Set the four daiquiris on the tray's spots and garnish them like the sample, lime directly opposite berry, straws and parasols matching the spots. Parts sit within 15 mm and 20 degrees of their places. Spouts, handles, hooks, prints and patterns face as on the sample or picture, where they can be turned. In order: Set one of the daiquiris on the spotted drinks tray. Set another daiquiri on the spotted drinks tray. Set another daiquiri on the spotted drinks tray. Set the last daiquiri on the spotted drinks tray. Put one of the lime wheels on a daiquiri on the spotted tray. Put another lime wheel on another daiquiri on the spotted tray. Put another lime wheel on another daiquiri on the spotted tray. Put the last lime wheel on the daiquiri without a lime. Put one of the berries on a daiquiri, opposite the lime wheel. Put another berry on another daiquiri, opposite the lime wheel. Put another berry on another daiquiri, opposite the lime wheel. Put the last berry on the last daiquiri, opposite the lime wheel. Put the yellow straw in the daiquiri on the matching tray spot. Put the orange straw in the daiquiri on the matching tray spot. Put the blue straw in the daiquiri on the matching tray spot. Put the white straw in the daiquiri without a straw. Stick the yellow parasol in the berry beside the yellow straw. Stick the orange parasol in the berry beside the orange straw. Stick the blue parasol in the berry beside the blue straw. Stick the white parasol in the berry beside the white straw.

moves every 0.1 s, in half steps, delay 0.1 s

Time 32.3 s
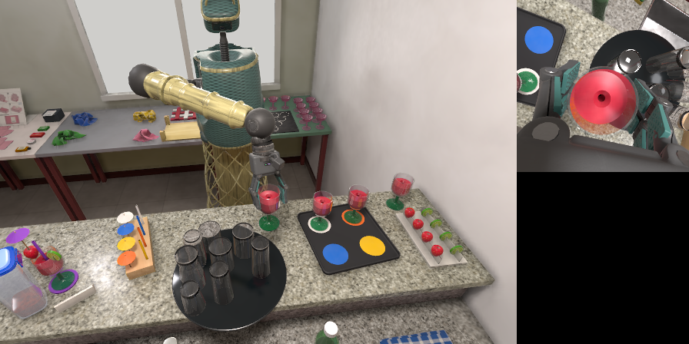C538 R509653413512592463405500470071e403592502

R596540489498476499500e578552484
R594540488498476499500
R594540488498476499500
R594538488498476499500
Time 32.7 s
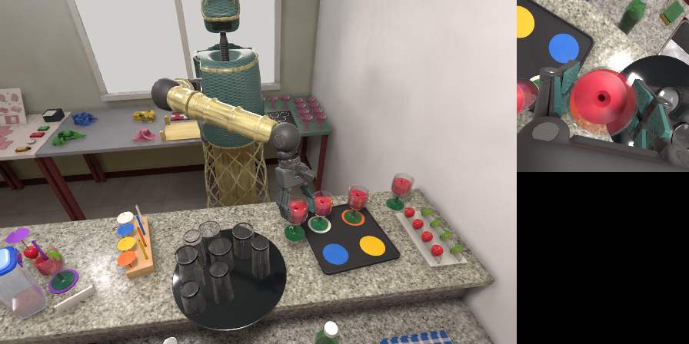C538 R530663410518592467412500453071e422604499

R597540487498478499500e597568503
R594540488498480499500
R587542488498484499500
R573538488498490499500
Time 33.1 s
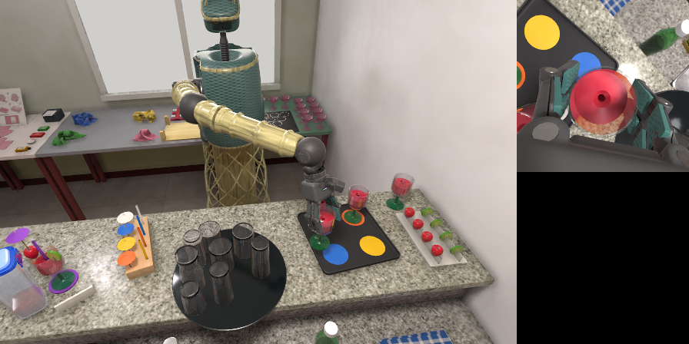C538 R552672407524592471421501438071e444618500

R551532494
R528524496497498501500
R507510497
R498500499
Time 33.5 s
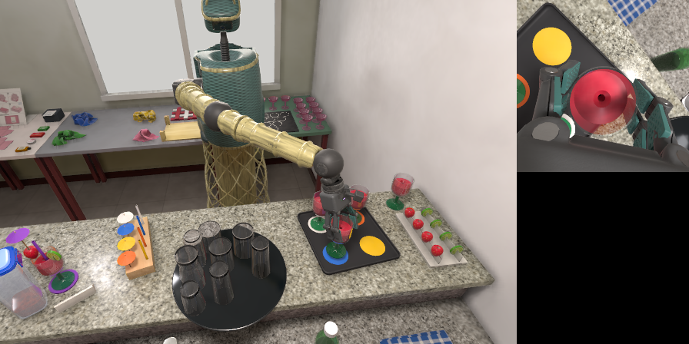C538 R564680405526592471425500434071e461629505

hold
hold
hold
hold
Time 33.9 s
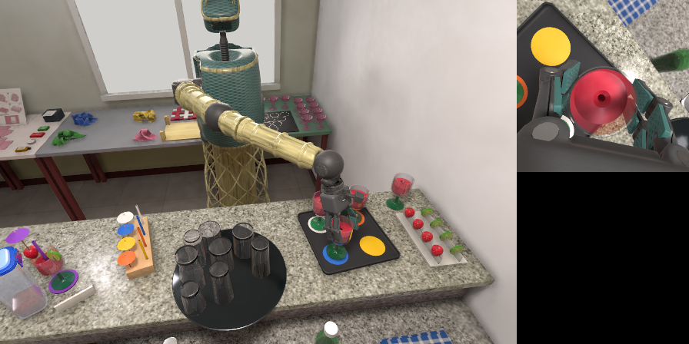C538 R564680405526592471425500434071e462629505

R497498501
R496498500
hold
hold
